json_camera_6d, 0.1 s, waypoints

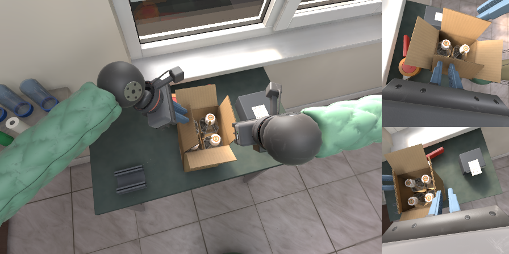R 140 -3 560, -12 -10 99, 98 -16 11, 15. L -21 -31 582, 54 24 81, 19 90 -40, 16. Base. Camera 805, 3 -40 -91
{"right": {"position": [0.140, -0.003, 0.560], "rotation": [-0.150, -0.981, -0.122, 0.981, -0.163, 0.106], "gripper": 0.015}, "left": {"position": [-0.021, -0.031, 0.582], "rotation": [0.822, -0.367, -0.437, 0.191, 0.898, -0.396], "gripper": 0.016}, "base": [0.000, 0.000, 0.000]}

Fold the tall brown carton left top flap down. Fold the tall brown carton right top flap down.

{"right": {"position": [0.110, 0.006, 0.555], "rotation": [-0.153, -0.981, -0.119, 0.981, -0.166, 0.103], "gripper": 0.015}, "left": {"position": [0.003, -0.027, 0.603], "rotation": [0.821, -0.366, -0.437, 0.189, 0.898, -0.397], "gripper": 0.016}, "base": [0.000, 0.000, -0.001]}
